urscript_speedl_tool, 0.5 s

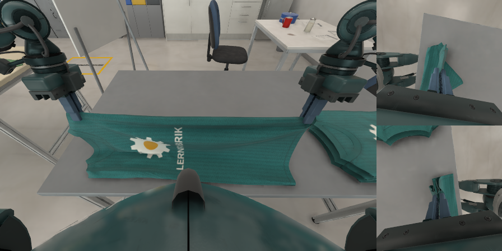R 318 274 268, 0 98 -22, -1 -22 -98, 5. L -303 275 279, 0 98 -20, 1 20 98, 4. Base. Head 0 49. Camera 1261, 0 75 66, 100 0 0

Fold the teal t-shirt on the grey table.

speedl(in_tool([0.002, -0.064, 0.049, -0.14, 0.00, 0.00]), a=5) # right
rq_move(241) # right
speedl(in_tool([0.000, 0.065, 0.051, 0.14, 0.00, 0.00]), a=5) # left
rq_move(255) # left
set_base([0.000, 0.000, 0.000])
set_head([0.00, 0.00])
